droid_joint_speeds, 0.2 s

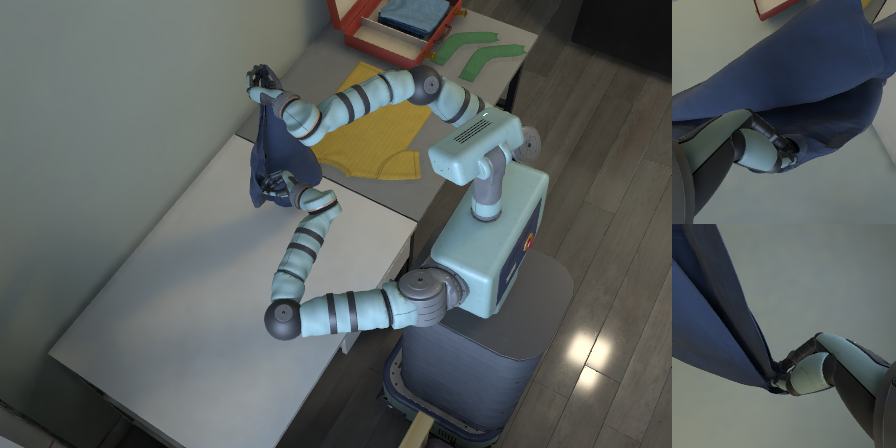R joints 140 18 -96 56 78 -98 29, 597 25 794, 58 -81 -3, 81 58 6, 0, tips 14 36 104, 18 45 106, 2 40 103. L joints 80 63 -62 126 47 -87 44, 553 148 507, 77 42 -48, -56 81 -19, 0, tips 12 -35 104, 18 -39 104, 3 -38 105. Torso joints 274. Base. Camera -186 842 1955, 31 -41 -86, -85 -53 -6

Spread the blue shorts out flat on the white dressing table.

[-0.03, 0.16, 0.06, 0.26, -0.05, 0.03, 0.48, 1.00, 0.000, 0.000, 0.000, 0.000, 0.000, 0.000, 0.000, 0.000, 0.000, -0.09, 0.44, 0.12, 0.04, -0.03, 0.64, -0.29, 1.00, 0.000, 0.000, 0.000, 0.000, 0.000, 0.000, 0.000, 0.000, 0.000, 0.000, 0.000, 0.000, 0.00]
